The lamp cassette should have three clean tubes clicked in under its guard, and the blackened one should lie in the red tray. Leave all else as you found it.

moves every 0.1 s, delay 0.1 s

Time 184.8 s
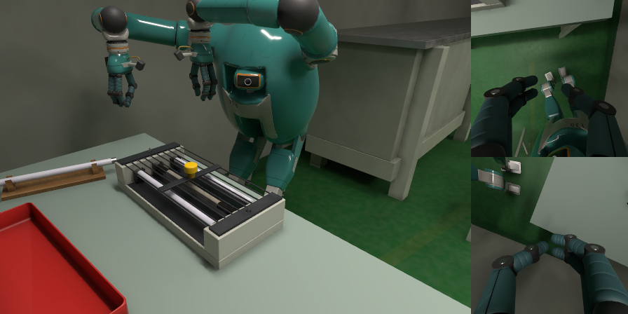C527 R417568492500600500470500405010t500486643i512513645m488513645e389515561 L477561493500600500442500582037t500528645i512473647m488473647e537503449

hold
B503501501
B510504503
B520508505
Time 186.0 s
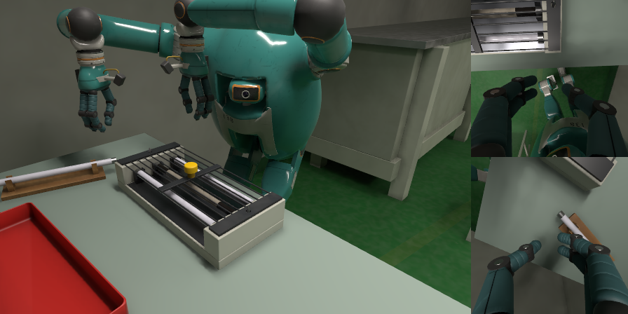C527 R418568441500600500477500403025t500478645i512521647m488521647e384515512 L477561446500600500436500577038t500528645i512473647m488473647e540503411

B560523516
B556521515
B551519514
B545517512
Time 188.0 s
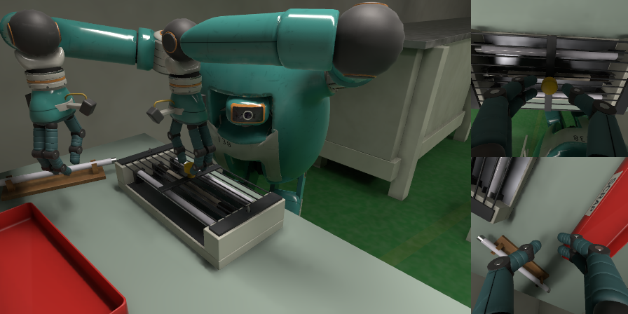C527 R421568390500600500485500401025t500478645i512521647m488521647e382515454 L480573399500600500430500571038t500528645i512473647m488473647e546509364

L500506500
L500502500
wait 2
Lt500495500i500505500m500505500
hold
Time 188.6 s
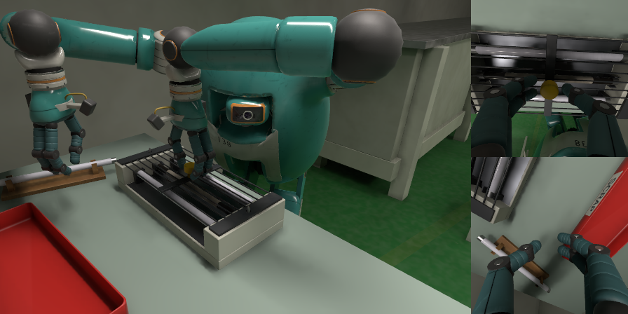C527 R421568390500600500485500401025t500478645i512521647m488521647e382515454 L480575399500600500430500571038t500528645i512473647m488473647e545511364

Lt500495500i500505500m500505500
Lt500495500i500505500m500505500
Lt500495500i500505500m500505500
Lt500495500i500505500m500505500
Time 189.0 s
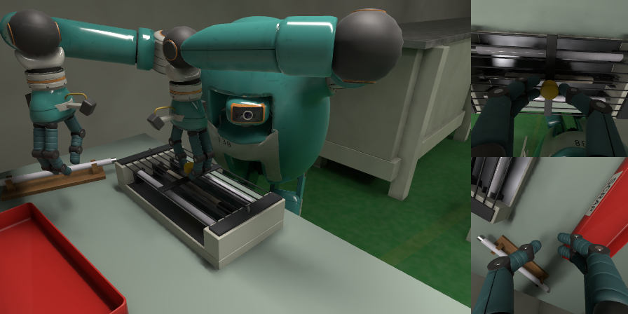C527 R421568390500600500485500401025t500478645i512521647m488521647e382515454 L480575399500600500430500571027t500522645i512478647m488478647e545511364

Lt500501500i500505500m500505500
Li500505500m500501500
Lt500499500i500501500m500502500
Lt500488497i500505498m500507498
Lt500480492i500511495m500513495
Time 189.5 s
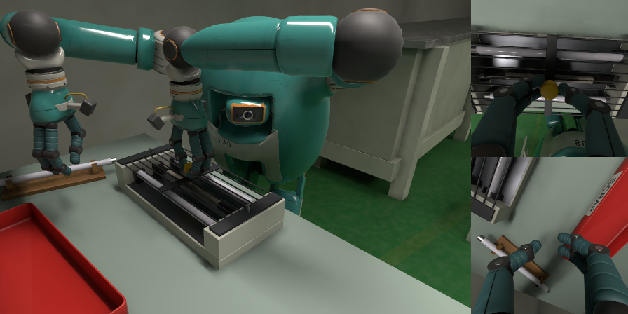C527 R421568390500600500485500401025t500478645i512521647m488521647e382515454 L480575399500600500430500571022t500522646i512484647m488482647e545511364

hold
R500500500500501500500 L500497500t500482493i500512496m500515495
R500500500500504500500 L500491500t500483493
R500500500500507500500 L500482500t500482492i500512495m500516494
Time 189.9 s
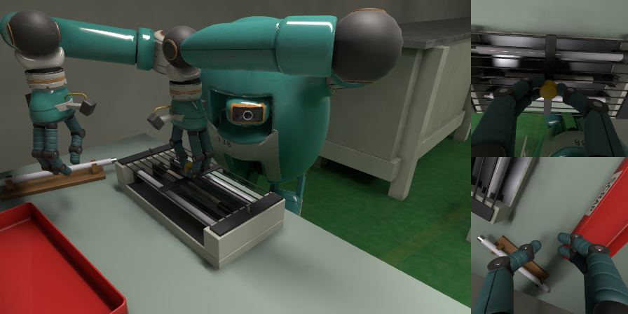C527 R421568390500600500483500401025t500478645i512521647m488521647e382516454 L480575399500600500430500571018t500518645i512485646m488482647e545511364

R500500500500509500500 L501473499t500480491i500514494m500518493
R503500501500510500500 L508469492t500478490i500516493m500520492
R508500502500510500500 L519471480t500477489i500517493m500521491
R518500504500510500500 L530479470e541490496
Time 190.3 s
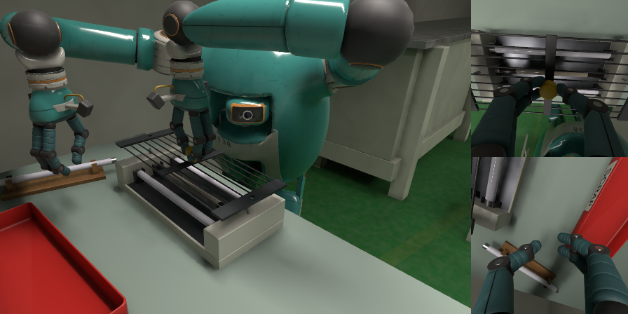C527 R422568390500600500470500405025t500478645i512521647m488521647e383515454 L482564397500600500430500571017t500518645i512485646m488482647e548506364

R529501507500511500500 L536486464
R539501510500511500500 L538489462
R546501511500511500500e509495481 L537490462
R550502512501511500500 L537492461
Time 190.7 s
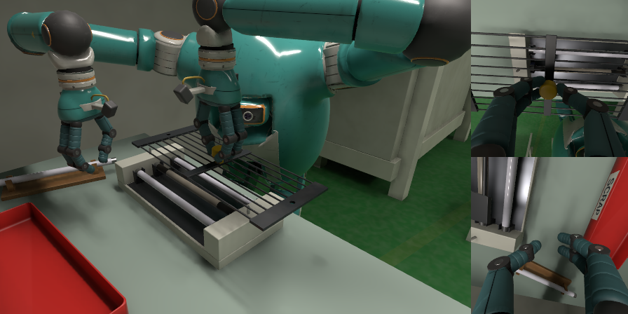C527 R436568394500600499455500410025t500478645i512521647m488521647e384516450 L498558382499600500430499571017t500518645i512485646m488482647e567504363

R550502512501511500500 L537492462
R550502512500511500500 L537492462
R550502512500511500500 L537490461e537499510
R547502511500511499500 L536491462
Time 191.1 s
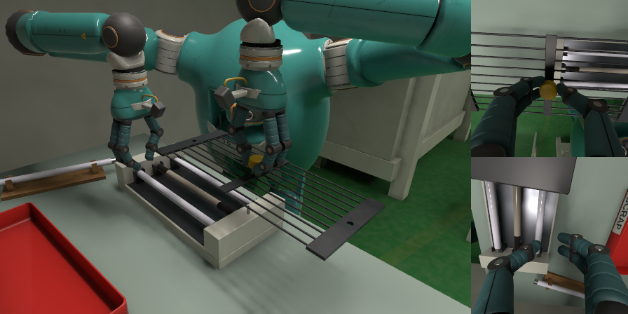C527 R457569399499600500442499419025t500478645i512521647m488521647e391514438 L514555365500600501430499571017t500518645i512485646m488482647e586506365

R542502510500511499500 L536491462
R533502509500510500500 L537492462
R521501506500508500500 L537491462
R512500503500505499500 L535491464
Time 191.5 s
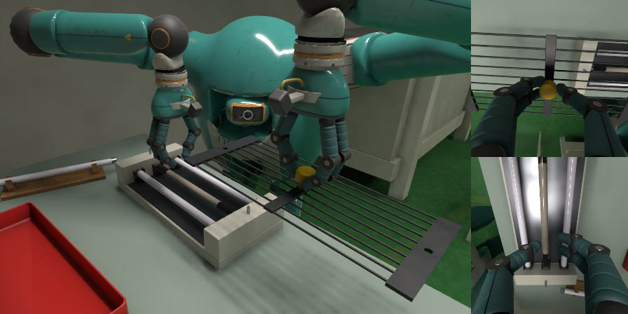C527 R474570403499600500430499428025t500478645i512521647m488521647e401513426 L530551349500600501430499571017t500518645i512485646m488482647e599506370

L531492468499500500500
L525493474
L517495483
L508497491
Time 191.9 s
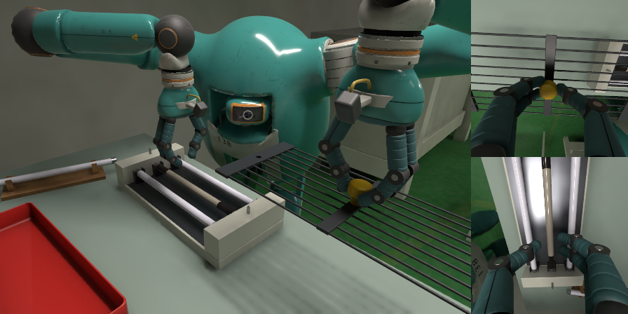C527 R476570404500600500428500430025t500478645i512521647m488521647e403512424 L543549336500600500430499571017t500518645i512485646m488482647e606507373

L503498496
hold
hold
hold
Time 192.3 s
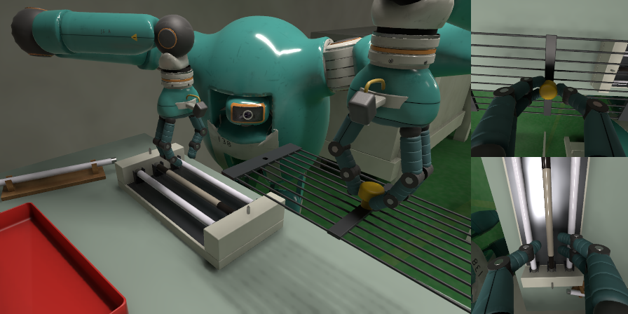C527 R476570404500600500428500430025t500478645i512521647m488521647e403512424 L544548335500600500430500571017t500518645i512485646m488482647e606507373

hold
hold
L499499501
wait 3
R502504498
R504510496
